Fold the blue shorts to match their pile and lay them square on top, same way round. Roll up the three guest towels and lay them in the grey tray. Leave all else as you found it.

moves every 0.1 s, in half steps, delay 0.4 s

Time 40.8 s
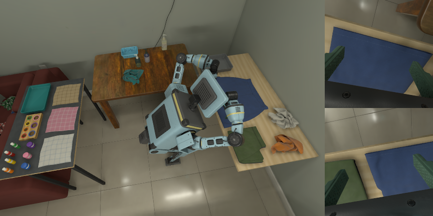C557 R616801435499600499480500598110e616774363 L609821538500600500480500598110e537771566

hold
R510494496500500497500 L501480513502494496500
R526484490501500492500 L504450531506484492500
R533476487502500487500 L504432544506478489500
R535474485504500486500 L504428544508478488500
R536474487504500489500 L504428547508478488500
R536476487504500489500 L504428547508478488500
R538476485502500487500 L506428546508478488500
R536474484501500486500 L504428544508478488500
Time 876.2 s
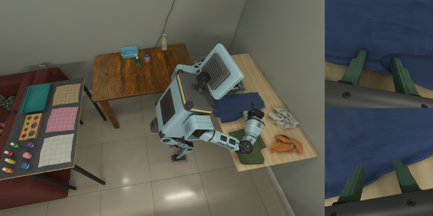C557 R669830451492582557599500513048e632790355 L663846509504597474401500487044e596788564

L506500500
L506500500500500500495
L507500502
L507500502500500500495
L507500502
L506500500500498500495
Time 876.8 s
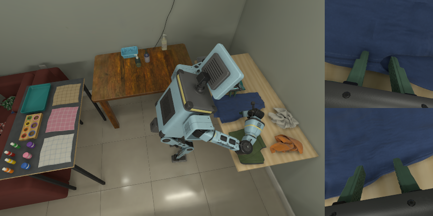C557 R669830451492582557599500513048e632790355 L664847509504597475401501487030e596788563

L506500500
L506502500500500500495
L507502499
L507500499
L504500502
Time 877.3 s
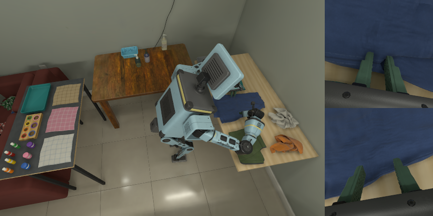C557 R669830451492582557599500513048e632790355 L666847509504597475401500486020e597788562

L501500501
hold
L500500500500500500493
L500500500500500500493
hold
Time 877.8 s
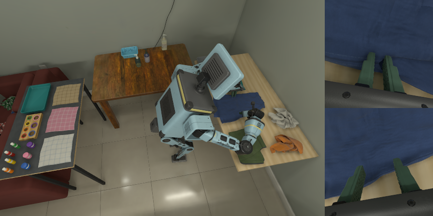C557 R669830451492582557599500513048e632790355 L667847509504597475401500486015e598788561

L500502500500500500495
hold
hold
hold
hold
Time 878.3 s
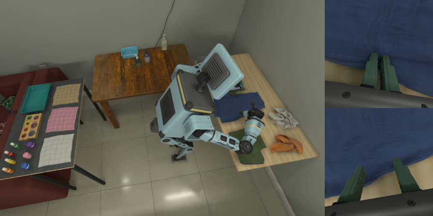C557 R669830451492582557599500513048e632790355 L667847509504597475401500486004e598788561

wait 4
L500496500
L500490500499500501500
L499486501
L499486501497500500500
L499484501496502498500
L499484501
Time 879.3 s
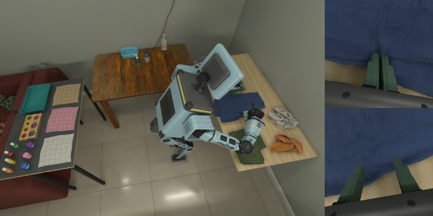C557 R669830451492582557599500513048e632790355 L667846509504597474401500486003e598788561

L500482503497500500500
L500482506496500501500
L498484507494500500500
L497486505494500500500
L495486507494500500500
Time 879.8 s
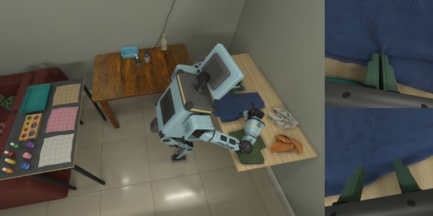C557 R669830451492582557599500513048e632790355 L666842509504596472401500487003e597787563

L497486508494500500500
L496488511494500500500
L496490511494500500500
L496490511493500501500
L496490511494500500500
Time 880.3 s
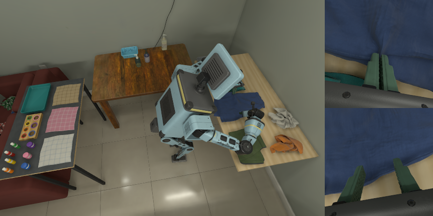C557 R669830451492582557599500513048e632790355 L666838511504594467401500487003e595786565

L496492511494500500500
L497494508
hold
hold
L499500501499500499500
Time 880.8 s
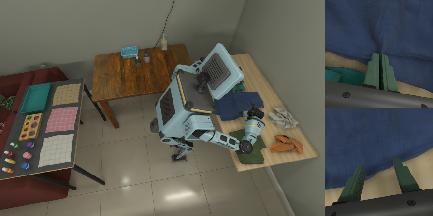C557 R669830451492582557599500513048e632790355 L665835514505592462401500487003e593786567

hold
hold
hold
L500494500
L499488499497500500500
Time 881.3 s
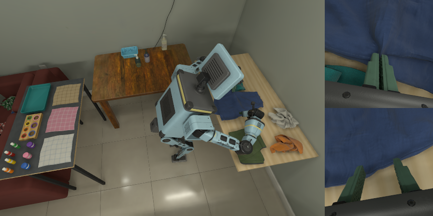C557 R669830451492582557599500513048e632790355 L665834515505592460401500487003e591786568

L499484499494500500500
L499482499
L500482497494502500500
L500480497494502500500
L499480499494500500500
L499478496494500500500
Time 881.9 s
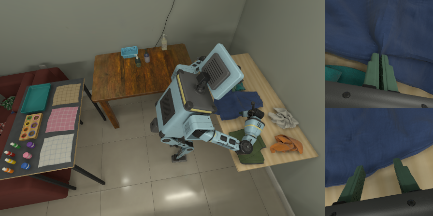C557 R669830451492582557599500513048e632790355 L664832515506591458401500487003e591785569

L499478496494500500500
L499476496493500498500
L499476496493500498500
L499476496492500499500e498488504
L499476496
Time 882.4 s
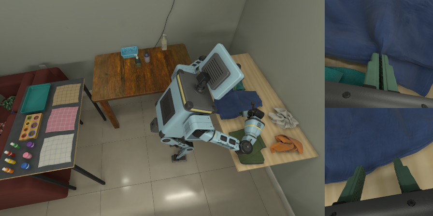C557 R669830451492582557599500513048e632790355 L664827514506588454401500487003e590784570

L499476496494500500500
L499476493493500498500
L499474493493500498500
L499474493494500500500
L500476494494500500500
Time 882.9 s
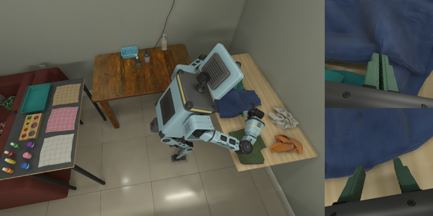C557 R669830451492582557599500513048e631790355 L664820513507585448401500487003e590782571

L499478493494500500500
L499478493494500500500
L499476493494500500500
L500478494494500500500
L499480493494502500500
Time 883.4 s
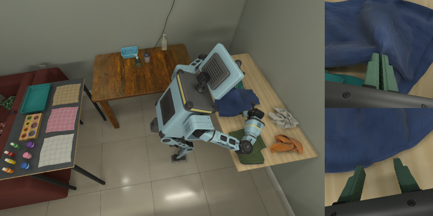C557 R669830451492582557599500513048e631790355 L664813511508582443401500487003e589781571

L499482493
L500482494496500498500
L500484494
L500486494496500501500
L499486493496500501500
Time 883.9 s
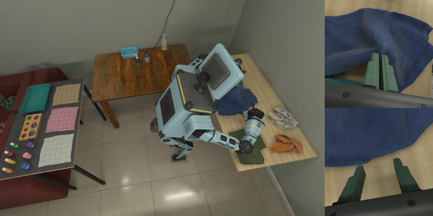C557 R669830451492582557599500513048e631790355 L664808509508579439401500487003e590780571

L500490497
L500496500
hold
hold
hold
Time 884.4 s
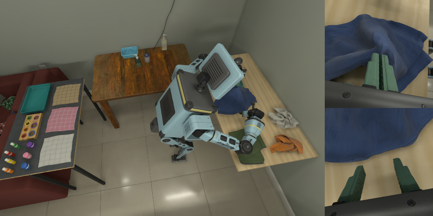C557 R669830451492582557599500513048e631790355 L664804507508577437401499487003e590779571

hold
R490498504500502500500
R481494509499504501496
R477494513497506500500
R475494514497508500497
R472494514497508500500
R472494514497508500496
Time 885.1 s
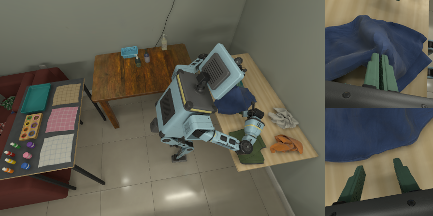C557 R668829452493582557599500513048e631790355 L664804507508577436401499487003e590779571

R471496515497508500500
R469498516497508500496
R468498518497510500500
R466496519497510500496
R468498521497510500500
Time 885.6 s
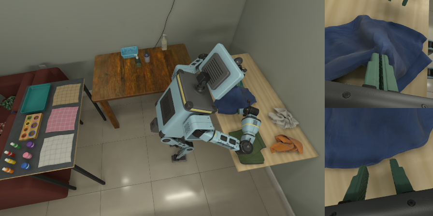C557 R661828455497583555600500506037e632789354 L664804507508577436401499487003e590779571

R466500522497510500495
R465500520496510501500
R463500522496510501496
R465500523497512500500
R465502523497512500500
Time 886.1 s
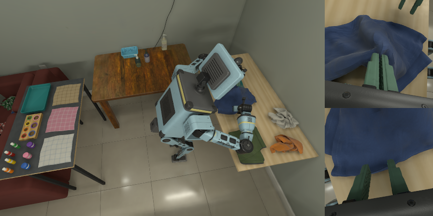C557 R652827460502585553600500496029e632789356 L664804507508577436401499487003e590779571

R464504526496512501500
R461506529496512501494e509498535
R461508529499512501500
R461510529499512501500
R463512530496514501500
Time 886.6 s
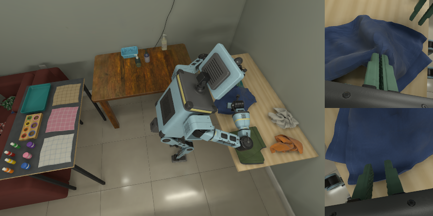C557 R642827466507587549599500486020e634789362 L664804507508577436401499487003e590779571

R463514530496514501495
R466516528497512500500
R469518525497512500500
R473516524497510503500
R476516521497510503500
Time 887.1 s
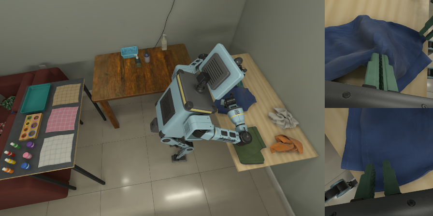C557 R632830474512588545596500474014e635791373 L664804507508577436401499487003e590779571

R478518517497512500500
R481520514497510500503
R485520513499508501503
R488520511500506500497
R490524509500504500500
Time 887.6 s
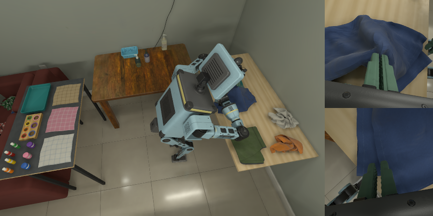C557 R623834481516590541593500463008e635794384 L664804507508577436401499487003e590779571

R493526507500504500500
R494528505500504500500
R496526504
R497516503
hold
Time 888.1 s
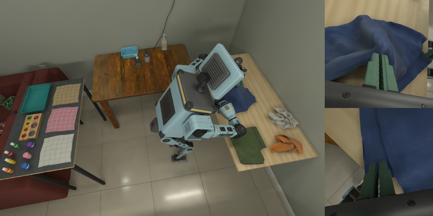C557 R619840485519591538590500456004e633798390 L664804507508577436401499487003e590779571

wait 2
R500502500
R500506500500502500500
R500506500
R500506500
R500506500
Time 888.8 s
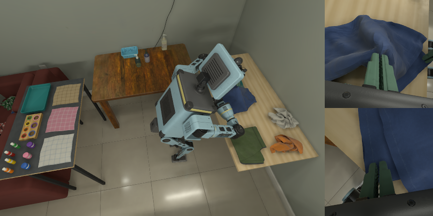C557 R618845485519591538589500455004e631801391 L664804507508577436401499487003e590779571

R500508500
R500508500
R500506500
R500504500500500500497
hold
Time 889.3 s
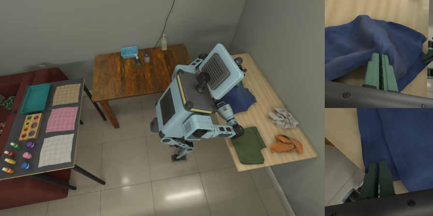C557 R618847486519591538589500454004e631802391 L664804507508577436401499487003e590779571

R500500500
R500500500500500500507
hold
hold
R500500500500500500497
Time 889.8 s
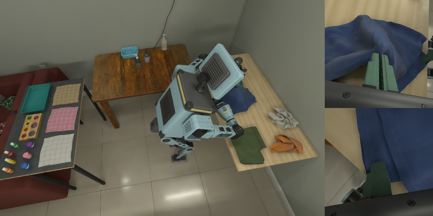C557 R618848486520591538589500454000e631803391 L664804507508577436401499487003e590779571

hold
hold
R500502500500500500507
hold
R500504500
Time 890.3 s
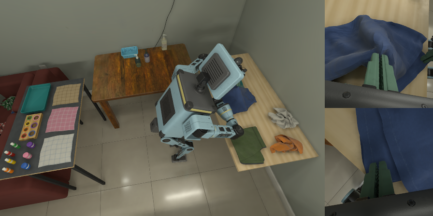C557 R618848486519591538589500454000e631803391 L664804507508577436401499487003e590779571

R500504500499500501497
R500504494
R501504492500498500506
R502504487
R502504485500496500500
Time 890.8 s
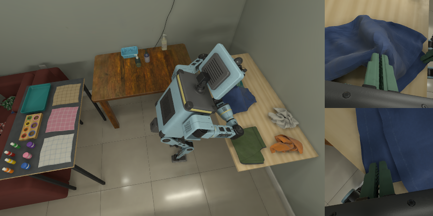C557 R618848486519591538589500454004e631803391 L664804507508577436401499487003e590779571

R504504480
R503504479497496500500
R504504478497494500500
R503504476500494500500
R503504476500494500500
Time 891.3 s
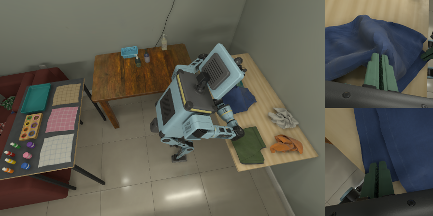C557 R618848483518590539590500456003e631803388 L664804507508577436401499487003e590779571

R503504476497494500500
R504504475497494500500
R504504475499494501500
R504504475500494500500
R503504476500494500500
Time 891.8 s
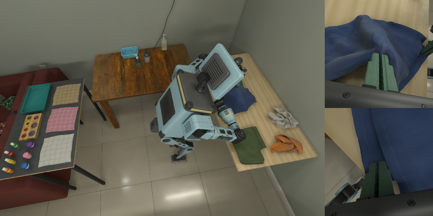C557 R619848477517590539592500461003e631802382 L664804507508577436401499487003e590779571

R504504478
R503504479497496500500
R503504482497494500500
R503504482
R504504483500496500500
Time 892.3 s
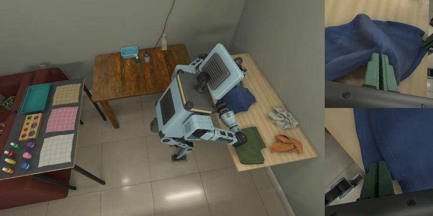C557 R620848471514590540594500466003e632801374 L664804507508577436401499487003e590779571

R502504487
R501504492
hold
hold
hold
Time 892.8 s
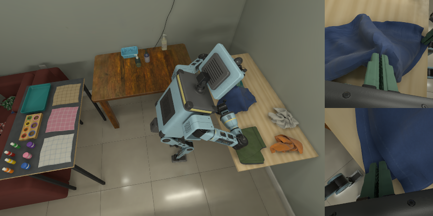C557 R621848467513590541595500470003e631800369 L664804507508577436401499487003e590779571

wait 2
R500504494 L501502501
R502506490499498501500 L501506501
R504506489 L501510501501500499500
R502506487497498500500 L501512501
R502506487 L501510504503500500500
R502506487499498501500 L501510504
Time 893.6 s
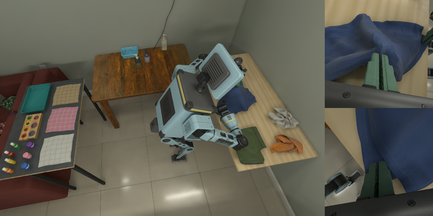C557 R621848466513590541595500470003e631800368 L664804507508577436401499487003e590779571

R502506487 L503510503
R502506487499498499500 L501512501
R502506487 L501512501503500500500
R502506487497498500500 L503510503
R504506486499498501500 L503510503
